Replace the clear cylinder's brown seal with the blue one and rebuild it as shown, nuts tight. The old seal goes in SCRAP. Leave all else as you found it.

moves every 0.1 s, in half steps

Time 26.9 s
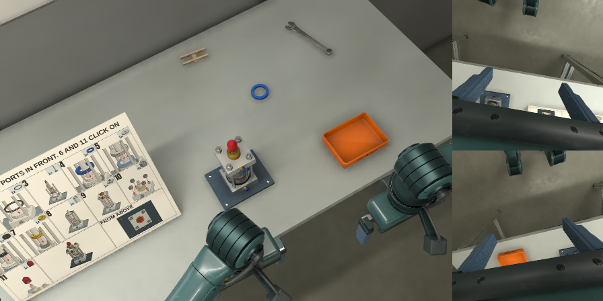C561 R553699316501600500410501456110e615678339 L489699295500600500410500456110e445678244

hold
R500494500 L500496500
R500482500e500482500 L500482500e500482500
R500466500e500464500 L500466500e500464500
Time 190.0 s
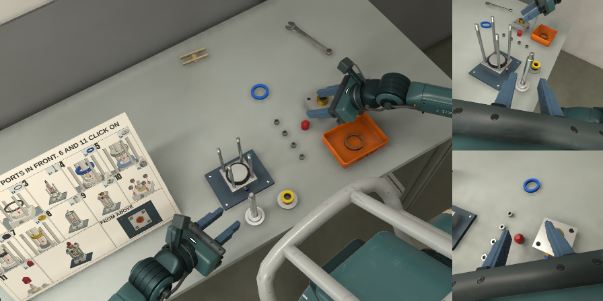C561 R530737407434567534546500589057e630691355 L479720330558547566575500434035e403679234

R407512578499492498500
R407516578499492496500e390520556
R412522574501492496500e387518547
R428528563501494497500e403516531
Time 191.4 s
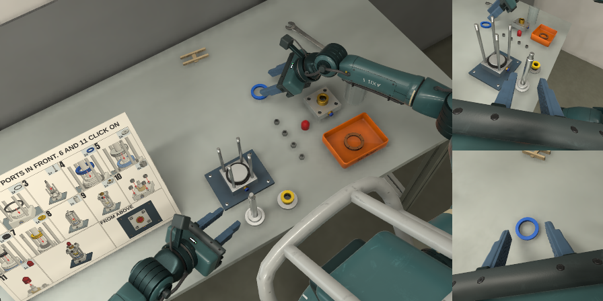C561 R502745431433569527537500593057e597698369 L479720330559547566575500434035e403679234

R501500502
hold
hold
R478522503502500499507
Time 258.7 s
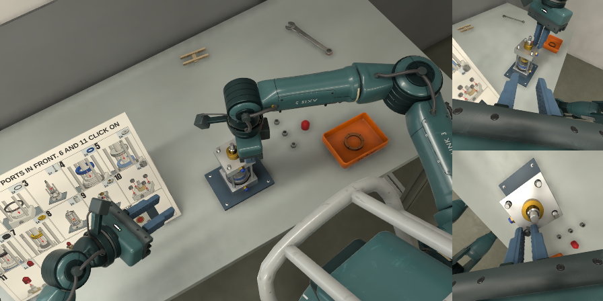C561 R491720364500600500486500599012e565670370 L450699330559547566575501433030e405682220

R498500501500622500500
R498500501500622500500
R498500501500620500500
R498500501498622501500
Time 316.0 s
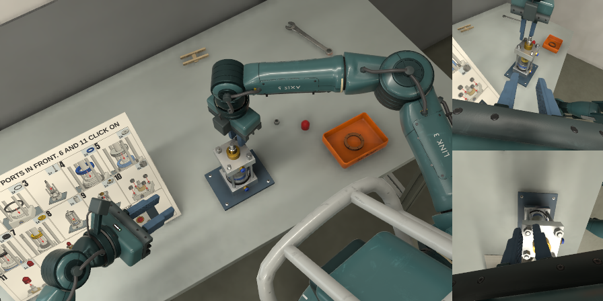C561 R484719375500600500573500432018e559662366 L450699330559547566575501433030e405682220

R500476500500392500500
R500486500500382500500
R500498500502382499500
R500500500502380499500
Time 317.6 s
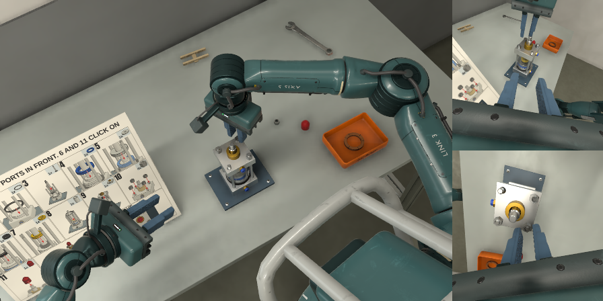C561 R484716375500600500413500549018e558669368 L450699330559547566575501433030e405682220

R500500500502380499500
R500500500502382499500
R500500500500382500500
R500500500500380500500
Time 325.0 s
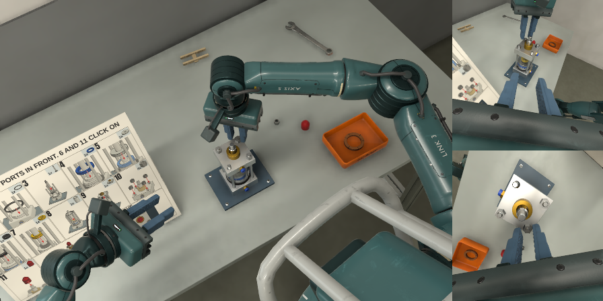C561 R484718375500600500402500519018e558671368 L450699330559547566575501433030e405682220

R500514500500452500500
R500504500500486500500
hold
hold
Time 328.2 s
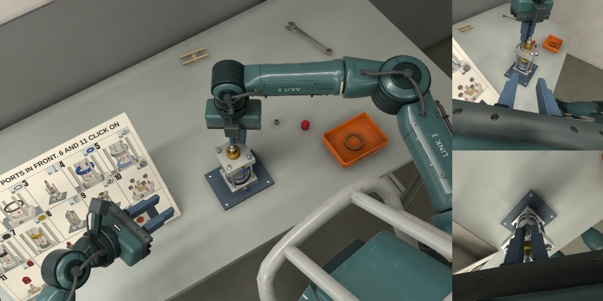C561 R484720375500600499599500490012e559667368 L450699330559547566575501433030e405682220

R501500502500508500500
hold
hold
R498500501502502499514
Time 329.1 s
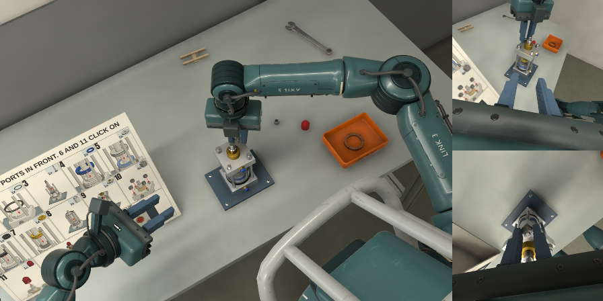C561 R484720375500600500599500487018e559667368 L450699330559547566575501433030e405682220

R500484500
R503472503500492500500
R514478519500458500500
R529500539500420500500
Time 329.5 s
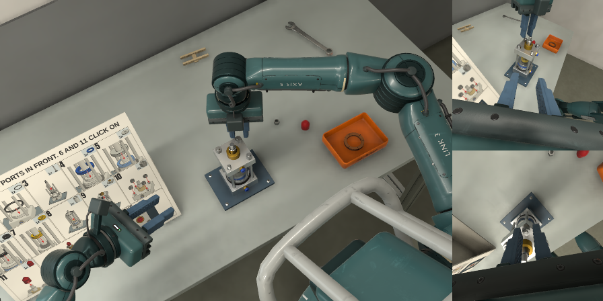C561 R485716377500600500600500499018e560665368 L450699330559547566575501433030e405682220

R537522551500394500500
R540536554500386500500
R540542552500382500500
R540546552502382499500
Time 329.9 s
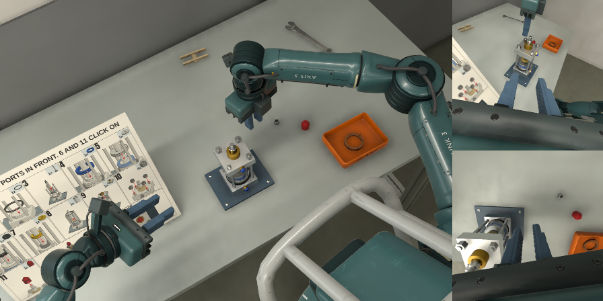C561 R494724389500600499564500577018e566671370 L450699330559547566575501433030e405682220

R537548551502382499500
R537548549502382499500
R536552547502382499500
R534554546500384500500
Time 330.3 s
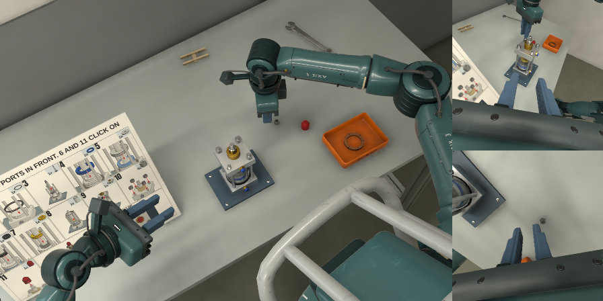C561 R502734399500600500486500599018e571677372 L450699330559547566575501433030e405682220

R532558542500382500500
R527560540502384499500e511524503
R519554527502404499500
R511542515500426500500
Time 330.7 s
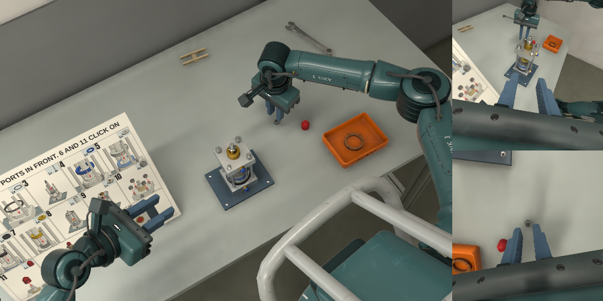C561 R507746406500600500422500563018e573683372 L450699330559547566575501433030e405681220

R506524506500458500500
hold
R500500500
hold
R500504500
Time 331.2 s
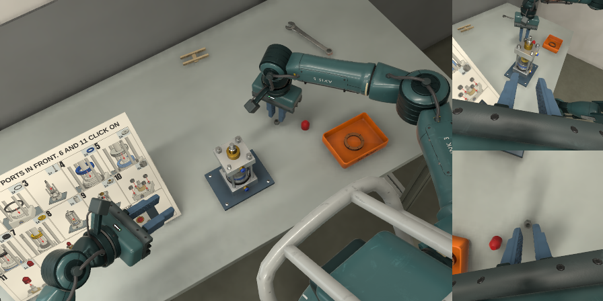C561 R508748406500600500415500553018e574684372 L450699330559547566575501433030e405681220

R500516500
R498528501
R498534501
R500528500
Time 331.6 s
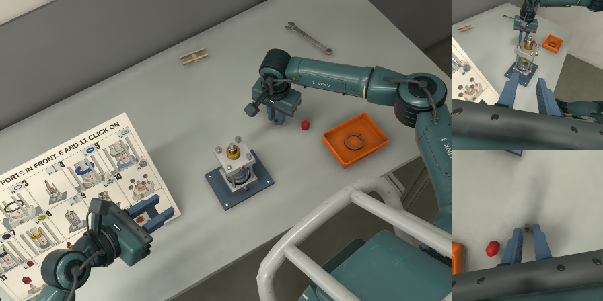C561 R507752406500600500415500553018e573686372 L450699330559547566575501433030e405681220

R500518500
hold
hold
hold
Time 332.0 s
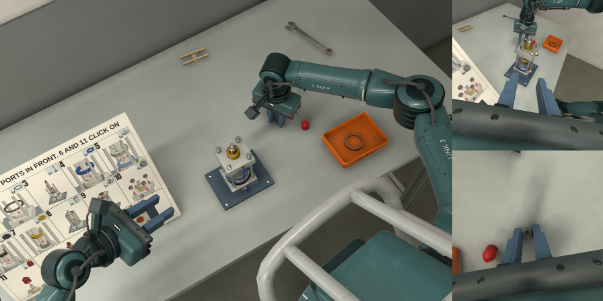C561 R507755406500600500415500553018e573688372 L450699330559547566575501433030e405681220

R499498498500500500482
hold
R500500500
hold
hold
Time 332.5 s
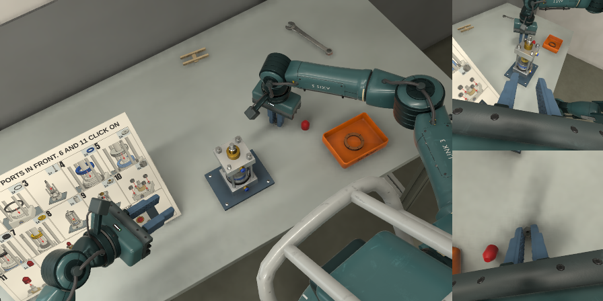C561 R507755406500600500415500553012e573688372 L450699330559547566575501433030e405681220

hold
R500486500
R499466496500496500500
R490436480500472500500
R477414459500444500500
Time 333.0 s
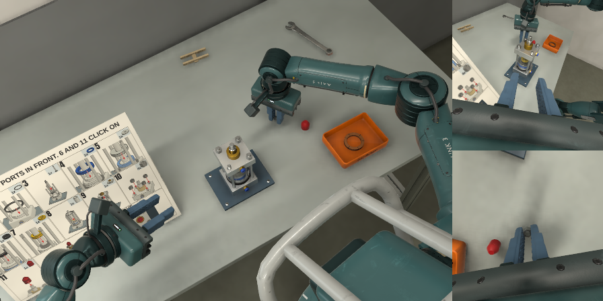C561 R507748405500600500412500547012e573684372 L450699330559547566575501433030e405681220

R465398444500428500500
R462396434500422500500
R459400429500422500500
R455402424500420500500
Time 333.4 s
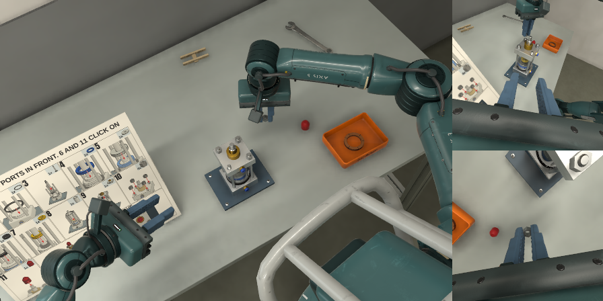C561 R500729394500600500400500502012e571675372 L450699330559547566575501433030e405681220

R454406420499420498500
R455412418499422498500
R452420415500422500500
R446434410500420500500
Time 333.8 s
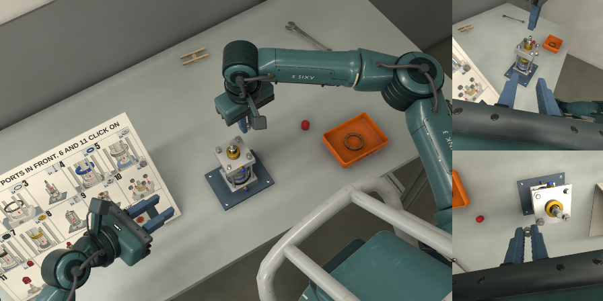C561 R489708375500600500419500441012e563666369 L450699330559547566575500433030e405681220

R446478410500422500500
R451524417500424500500e453506485
R470558445500436500500
R486564475500450500500
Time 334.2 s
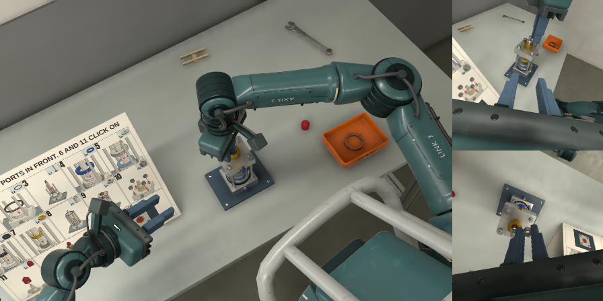C561 R480710359500600500460500408012e553666366 L450699330559547566575500433030e405682220

R496544495500472500500
hold
hold
hold
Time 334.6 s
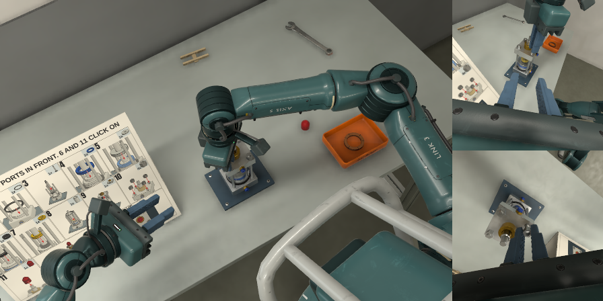C561 R479715358500600500472500404012e553669366 L450699330559547566575501433030e405682220

R501502502
R501504502
R500508500
R500510500
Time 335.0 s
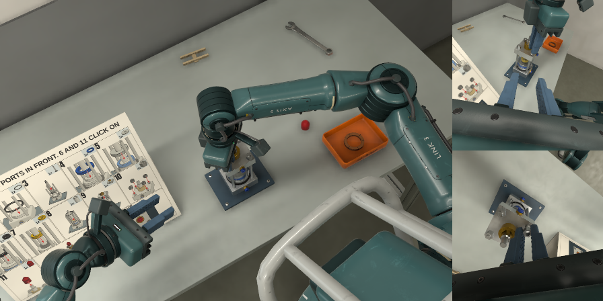C561 R479716358500600500472500404012e553670366 L450699330559547566575501433030e405682220

R500512500
R500512500
R500512500
R500510500
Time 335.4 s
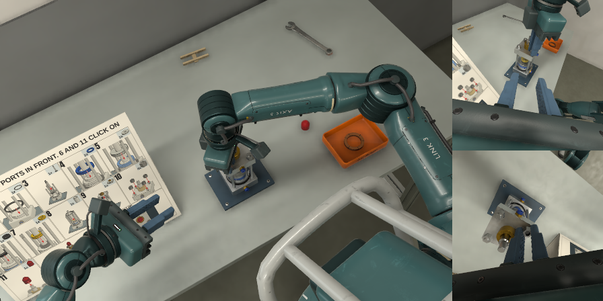C561 R479719358500600500472500404012e553671367 L450699330559547566575501433030e405682220

R500506500
hold
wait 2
R500504500498508501500
R500504500498548501500
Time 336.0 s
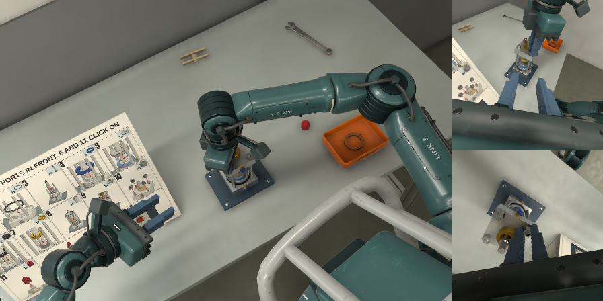C561 R479719358500600500470500405012e553671367 L450699330559547566575501433030e405682220

R500504500498592501500
R500502500500616500500
R500502500500622500500
R500502500498624501500
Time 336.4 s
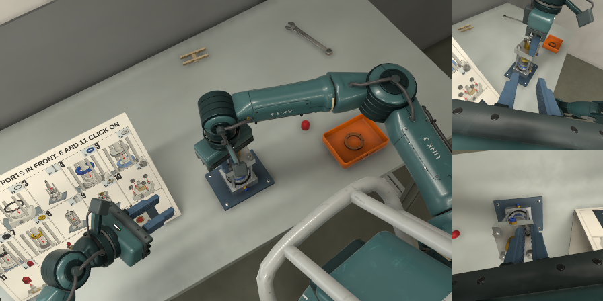C561 R479719358500600500413500450012e553670367 L450699330559547566575501433030e405682220

R500502500498622501500
R500502500498622501500e499488498
R500502500500622500500
R500502500500622500500
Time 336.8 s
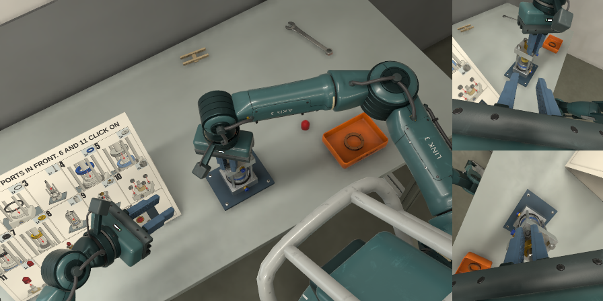C561 R479719358500600500406500534012e554668366 L450699330559547566575501433030e405682220

R500502500498622501500
R500502500498622501500
R500502500498622501500
R500502500500622500500e501482496
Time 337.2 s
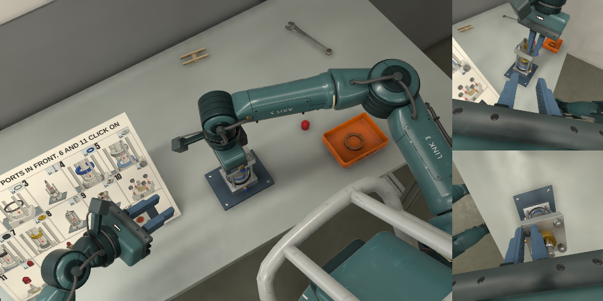C561 R479719358500600500466500594012e554666366 L450699330559547566575501433030e405682220

R500502500500622500500
R500502500498624501500
R500502500498622501500
R500502500498622501500
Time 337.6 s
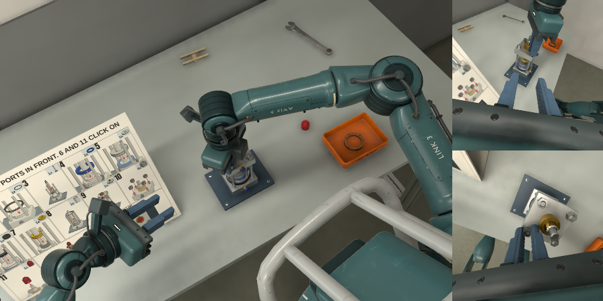C561 R479719358500600500551500586012e554663365 L450699330559547566575501433030e405682220

R500500500498622501500
R500500500498620501500
R500500500498622501500e496478493
R500500500498622501500
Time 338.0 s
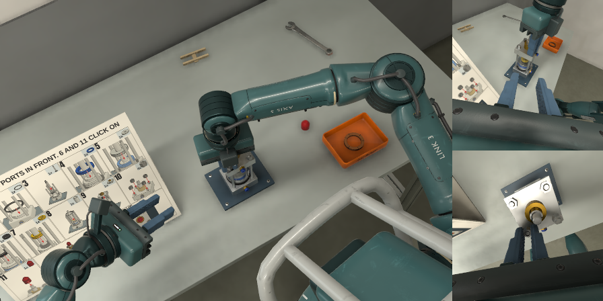C561 R479719358500600500599500517012e554660364 L450699330559547566575501433030e405682220

R500500500498620501500
R500500500498622501500
R500500500498614501500
R500500500498572501500
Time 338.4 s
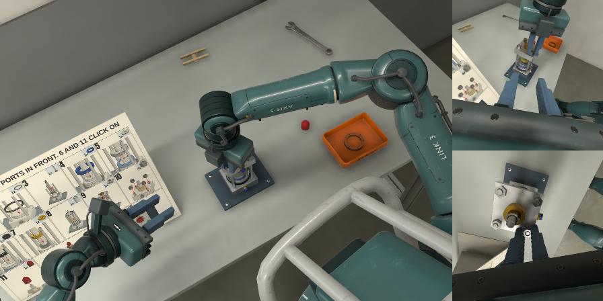C561 R479719358500600500583500444012e554656363 L450699330559547566575501433030e405682220

R500500500500530500500
hold
hold
R500500500500500500515
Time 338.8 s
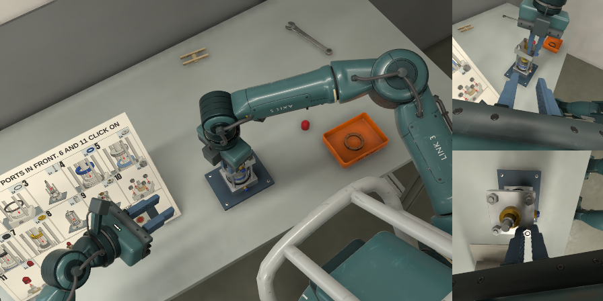C561 R479719358500600500568500427012e554655363 L450699330559547566575501433030e405682220

R500500500500500500506
hold
hold
R500498500500492500500
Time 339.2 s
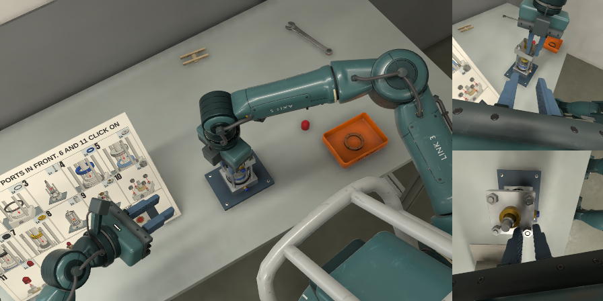C561 R479719358500600500568500427018e554655363 L450699330559547566575501433030e405682220

R500486500500452500500
R498478501502406499500
R498482501502384499500
R500492500502380499500
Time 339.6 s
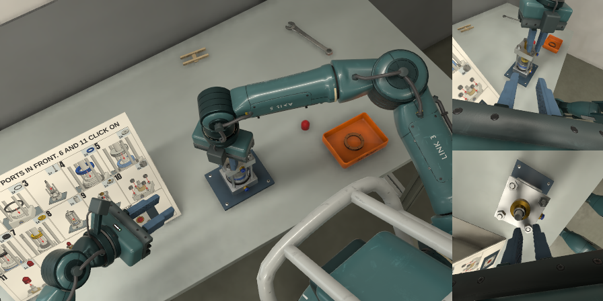C561 R479716358500600500593500463018e554657363 L450699330559547566575501433030e405682220

R502500499500382500500
R500502500500380500500
R500500500502380499500
R500500500502380499500
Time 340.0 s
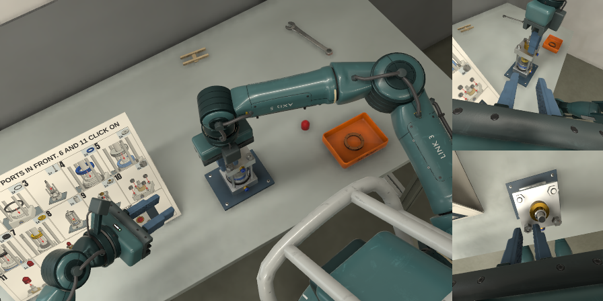C561 R479716358500600500583500555018e554661364 L450699330559547566575501433030e405682220

R500500500502380499500
R500500500500380500500e501508502
R500500500500380500500
R500500500500380500500
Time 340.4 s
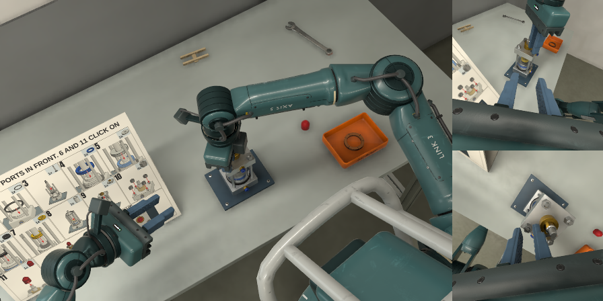C561 R479716358500600500523500597018e554663365 L450699330559547566575500433030e405682220

R500500500502380499500
R500500500503380501500
R499500498500380500500
R500502500500380500500
